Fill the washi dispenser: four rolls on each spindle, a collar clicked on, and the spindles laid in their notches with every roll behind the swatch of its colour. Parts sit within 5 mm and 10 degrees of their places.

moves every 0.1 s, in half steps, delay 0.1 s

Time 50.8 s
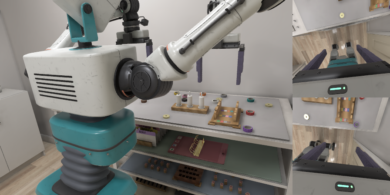C520 R565556434500600500587500450128e561485359 L486547459500600500587500450128e423491497

hold
B505500500
B517500499
B533500499
B546500498
B552500498
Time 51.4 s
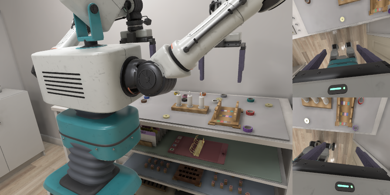C520 R570556442500600500587500450128e565485365 L491547467500600500587500450128e426491503

B552500498
B546500498
B534500498
B518500499
hold
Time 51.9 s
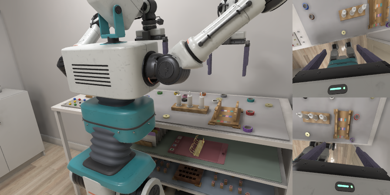C520 R583556463500600500586500449128e578485387 L505547489500600500586500449128e440491526

hold
hold
hold
hold
hold
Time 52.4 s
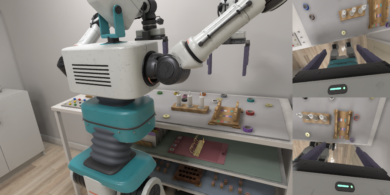C520 R582556463500600500586500449128e578485388 L504547488500600500586500449128e441491526

hold
R507514483500510500494 L509514523503502498496
R515528462502520499483 L519530550506504495488
R520540449502530499500 L529544570508504494500
R523548436500536497477 L534552584510506493481
R525552432500538497500 L536554590511506492500
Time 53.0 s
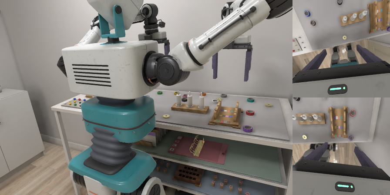C520 R585561456501600501578500437111e580491380 L508553497503600504585499447127e440495530

R525550432500538497489e499560434 L536554590511506492492e490530520
R525550432500536497500e487544438 L536554590513506491500e490528517
R523552434500536497490e470518442 L534554591513506491493e493532517
R523552436500538497500 L536554590511508492500e496536515
R524550441499540496492 L537554592510508490493e498536514
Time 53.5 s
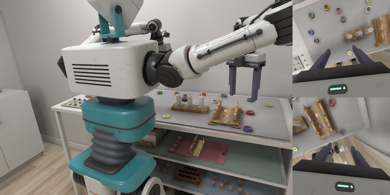C520 R592576437503600502551500414081e577504362 L518568522511598513581499442094e439505535

R524550458499538496500 L537554592512506489500
R522552476499536496493 L536554590513506491492
R520554498499538496500 L537554592513506491500
R519552516500538493495 L539554591513506491493
R519552536501536492500 L539554591512506489500
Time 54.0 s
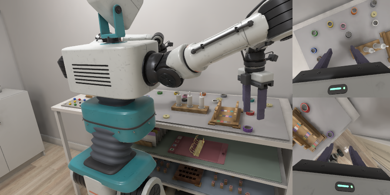C520 R598591428507600501516499401066e573501359 L528583548520595522577498436079e440516538

R518550551501534492496 L536552587510506490492
R514542549500530493500 L531542574510506493500
R511534542500524493500 L526534560510504493500
R510528537501520494500 L523530552509504491493
R509526536501520494500e517666527 L526534560509506491500
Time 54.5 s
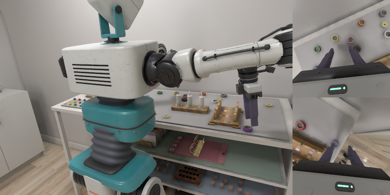C520 R602603440514599497487499401057e587521368 L537596569528591529574499432064e444526538

R509526533499520496500 L531542574510506493497
R504518526500512497497 L529542570510504493500
L522532554508502494500
L512516531505502496500
L507504510
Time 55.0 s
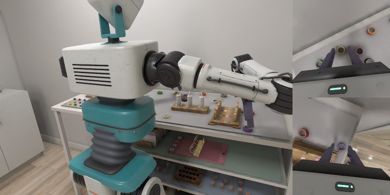C520 R604608447516599495473500404057e589550375 L544607587535587535570500429054e452536535

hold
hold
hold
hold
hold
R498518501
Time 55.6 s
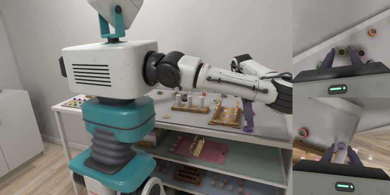C520 R604608447516599496473500404054e589550375 L544607588535587535570500429054e453537534

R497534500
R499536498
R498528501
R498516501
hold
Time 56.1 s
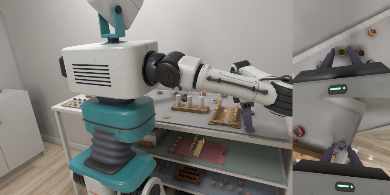C520 R603615447516599495473500404054e589552375 L544607588535587535570500429054e453537534

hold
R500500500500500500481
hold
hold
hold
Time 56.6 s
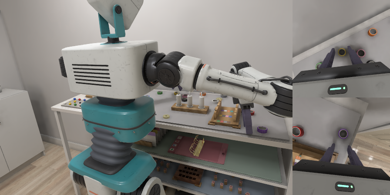C520 R603616447516599495473500404043e589552375 L544607588535587535570500429054e453537534

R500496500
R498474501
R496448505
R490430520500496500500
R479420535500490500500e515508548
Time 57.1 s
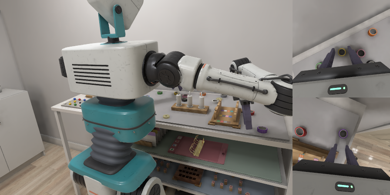C520 R603610447517599496473500404035e589551375 L544607588535587535570500429054e453537534

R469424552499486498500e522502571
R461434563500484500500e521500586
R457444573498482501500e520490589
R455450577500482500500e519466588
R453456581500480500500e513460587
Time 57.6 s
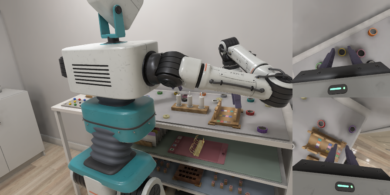C520 R594591462517598497487499401035e594551395 L544607588535587535570500429054e453537534

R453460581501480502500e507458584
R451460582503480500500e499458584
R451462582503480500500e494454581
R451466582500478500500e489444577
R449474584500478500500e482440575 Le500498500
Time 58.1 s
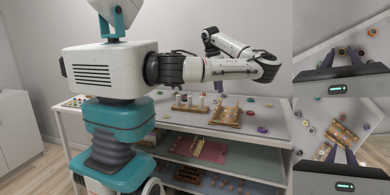C520 R579579487517598501508499400035e595536424 L544607588535587535570500429054e453537534

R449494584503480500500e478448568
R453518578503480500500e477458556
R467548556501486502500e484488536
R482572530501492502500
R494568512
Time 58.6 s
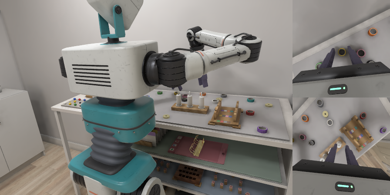C520 R568581506517598503523499403035e590528437 L544607588535587535570500429054e453537534

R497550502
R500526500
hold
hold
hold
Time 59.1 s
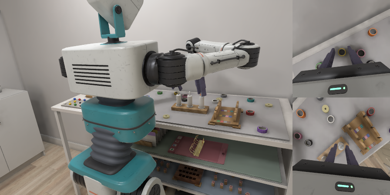C520 R568593507517599504525500403035e590533438 L544607588535587535570500429054e453537534

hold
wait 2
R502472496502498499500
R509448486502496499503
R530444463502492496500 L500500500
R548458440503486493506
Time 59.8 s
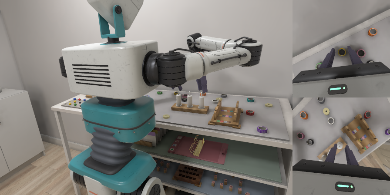C520 R569585505517598506527501404035e591530436 L544607588535587535570500429054e453537534

R562484425504484492500
R566508420504482492500
R564526421504480492500
R562532423504482492505
R562534423503482490500
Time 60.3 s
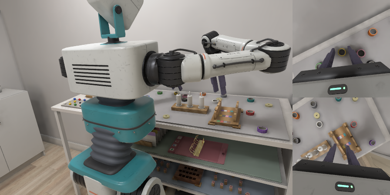C520 R586585484523596514543502410046e597531409 L545607588535587535570500429054e453537534

R562534423503482490503
R562534423504482492500
R562534423504482492500
R562534423504482492500
R561536424504482492505
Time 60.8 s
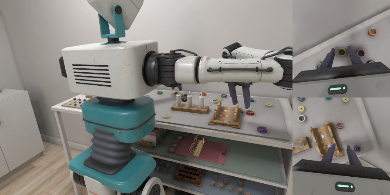C520 R604595462528593522559502419049e591533375 L545607588535587535570500429054e453537534

R559540428504482492500
R553542434504484492500e453494432
R539540452501490494500
R523532471500494497500
R511520487
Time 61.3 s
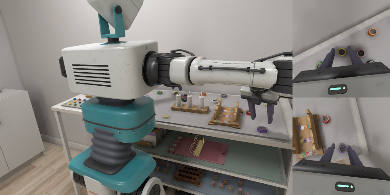C520 R617606445530591529570500428054e579531354 L544607588535587535570500429054e453537534

hold
hold
hold
hold
R498516501
R498534501
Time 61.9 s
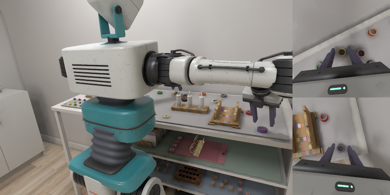C520 R618608444530591529570500428054e578531354 L544607588535587535570500429054e453537534

R500538500
R499530498
R499516498
R500506500
hold
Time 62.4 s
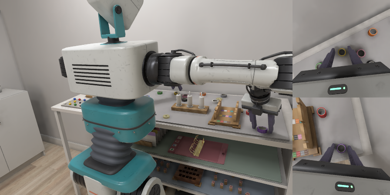C520 R617615444530591529570500429054e579531355 L544607588535587535570500429054e453537534

R500500500500500500481
hold
hold
hold
hold
hold
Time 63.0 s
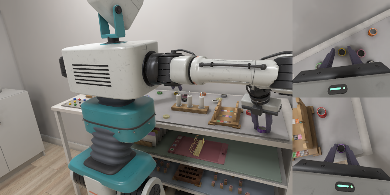C520 R617615444530591529570500429037e579531355 L544607588535587535570500429054e453537534

R500496500
R500474503500500500497
R495448506502498499500
R481428521500494500500
R469420540500490500500
R456430559500486500500
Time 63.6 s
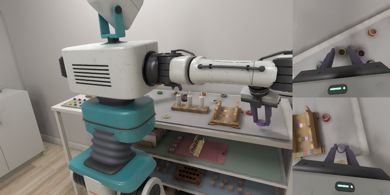C520 R616605447530591530571500430037e578531354 L544607588535587535570500429054e453537534

R448444568500484500500
R441456575500484500500
R439464579500482500500
R437470580500480500500
R436474581500480500500
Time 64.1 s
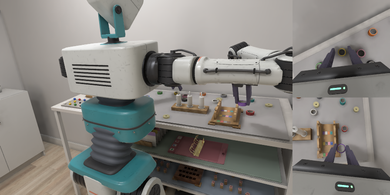C520 R601590466525591534581500441037e588532367 L544607588535587535570500429054e453537534

R436474581500482500500e532496588 Le498500501
R436474581501482502500
R437474580500480500500
R436478581500480500500
R434484583501480502500
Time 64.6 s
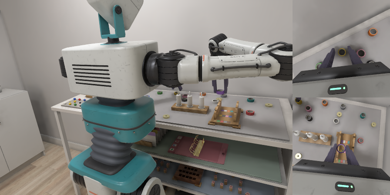C520 R583582488518591538590499457037e596532393 L544607588535587535570500429054e453537534

R436496579501482502500
R447522566502484499500
R461548548502488499500
R480554527501494502500
R493546507
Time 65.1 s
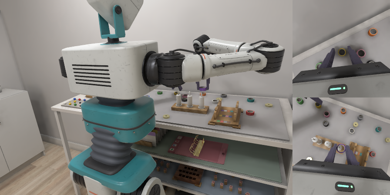C520 R567587508512591540596499473037e596534416 L544607588535587535570500429054e453537534

R500526500
hold
hold
hold
hold
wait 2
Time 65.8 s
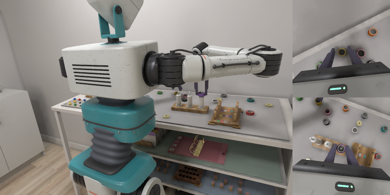C520 R567592509511591540596500473037e596536416 L544607588535587535570500429054e453537534

R502504499
R500508497
R500514497
R500520500
R500532500
R500540500
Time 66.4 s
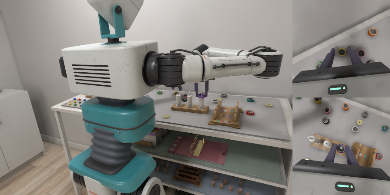C520 R567595508511591540596500473037e596537415 L544607588535587535570500429054e453537534

R500546500e498512501
R500550500e498512501
R500542500
R500530500
R500516500
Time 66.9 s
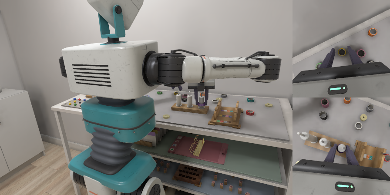C520 R567607508511591540596500473037e596541415 L544607588535587535570500429054e453537534

hold
hold
L500516500
L499532498500500500497
L499536498
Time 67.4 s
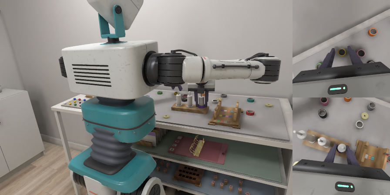C520 R567609508511591540596500473037e596542415 L544610588535587535570500429054e453539534

L499528498
L500514500
L500504500
hold
R500500500500500500511 L498500501500500500484
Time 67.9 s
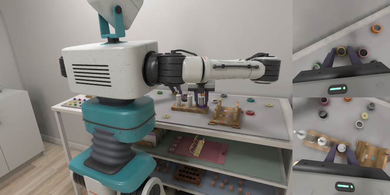C520 R567609508511591540596500473037e596542415 L544615588535587535570500429051e453541534

hold
L500500500500500500497
hold
hold
L500500500500500500496
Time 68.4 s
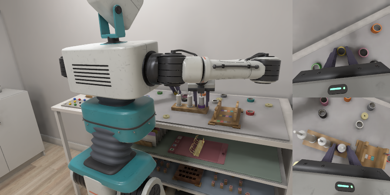C520 R567609508511591540596500473048e596542415 L544615588535587535570500429036e453541534

R500496500 L500498497500500500508
R500470500 L499480486
R503442500 L496460471
R507416507500502500500 L494446448
R517410517500504500503 L494442428
